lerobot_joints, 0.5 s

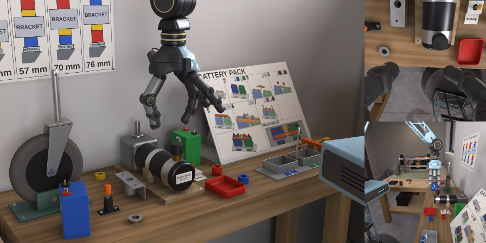R joints -50 25 -8 109 5 46 116, 505 416 980, 0 1 -100, 22 -97 -1, 63, tips 0 -50 176, 30 125 157, 0 36 178, -30 125 157. Torso joints 468. Camera -509 786 1286, 89 -35 -28, -36 -93 1
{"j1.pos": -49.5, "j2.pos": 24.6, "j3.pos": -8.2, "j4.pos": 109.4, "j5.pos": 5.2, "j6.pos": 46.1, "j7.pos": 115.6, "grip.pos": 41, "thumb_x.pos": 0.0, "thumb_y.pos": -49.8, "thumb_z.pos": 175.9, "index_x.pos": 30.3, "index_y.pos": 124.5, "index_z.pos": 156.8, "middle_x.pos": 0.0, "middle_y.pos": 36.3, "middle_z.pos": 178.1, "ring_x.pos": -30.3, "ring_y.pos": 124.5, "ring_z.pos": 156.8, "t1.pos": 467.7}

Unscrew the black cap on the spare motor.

{"j1.pos": -56.2, "j2.pos": 26.6, "j3.pos": -19.4, "j4.pos": 109.6, "j5.pos": 12.4, "j6.pos": 45.8, "j7.pos": 155.2, "grip.pos": 30, "thumb_x.pos": 0.0, "thumb_y.pos": -39.7, "thumb_z.pos": 176.0, "index_x.pos": 30.3, "index_y.pos": 125.6, "index_z.pos": 156.8, "middle_x.pos": 0.0, "middle_y.pos": 32.8, "middle_z.pos": 178.0, "ring_x.pos": -30.3, "ring_y.pos": 125.5, "ring_z.pos": 156.8, "t1.pos": 467.7}
